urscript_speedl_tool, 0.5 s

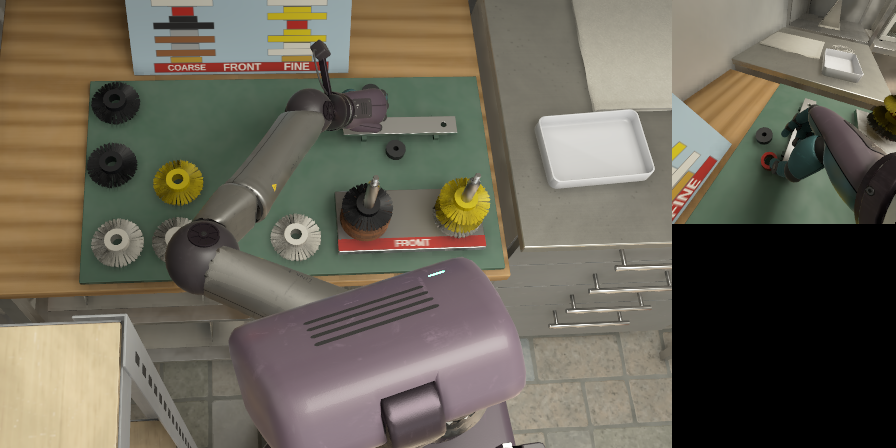R 151 1336 814, -5 87 49, 99 -1 11, 25, tips 15 19 124, 15 74 125, 6 44 74, -10 40 66, -22 39 59. Base. Camera 1411, 7 92 39, 100 -8 0

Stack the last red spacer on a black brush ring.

speedl(in_tool([0.008, -0.013, 0.020, 0.02, 0.00, -0.02]), a=5)
rq_move(189)
set_thumb([0.000, 0.000, 0.000])
set_index([0.000, 0.000, 0.000])
set_middle([0.000, 0.000, 0.000])
set_ring([0.000, 0.000, 0.000])
set_little([0.000, 0.000, 0.000])
set_base([0.000, 0.000, 0.000])
